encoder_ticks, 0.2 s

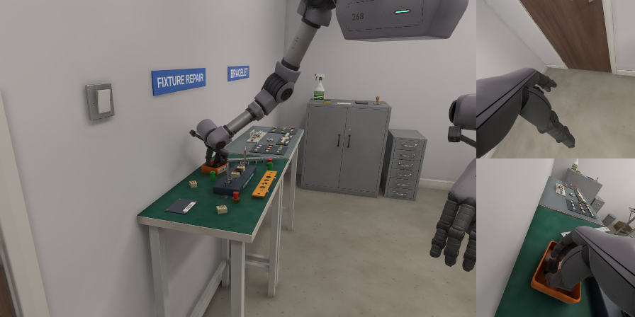R joints -3 28 54 2 -82 160, 202 -628 28, 8 -25 -97, -95 -31 0, 34, tips 14 22 124, 23 71 126, 5 71 125, -11 40 64, -27 38 58. L joints -20 22 121 13 -63 12, 381 348 206, 0 0 -100, -100 0 0, 96, tips 15 12 123, 26 -105 124, 5 -106 125, -16 -106 122, -40 -102 103. Torso joints 680. Base. Camera 924 469 476, -59 -75 -30, -79 62 1
2018,2363,2665,2068,1110,3869,34,14,22,124,23,71,126,5,71,125,-11,40,64,-27,38,58,1823,2297,3424,2199,1332,2189,96,15,12,123,26,-105,124,5,-106,125,-16,-106,122,-40,-102,103,680,0,0,2048

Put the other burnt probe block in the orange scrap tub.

1981,2385,2750,2095,1057,3875,34,14,21,124,22,71,126,5,71,125,-12,41,64,-27,38,58,1823,2296,3424,2199,1332,2189,96,15,12,123,26,-105,124,5,-106,125,-16,-106,122,-40,-102,103,680,0,0,2048
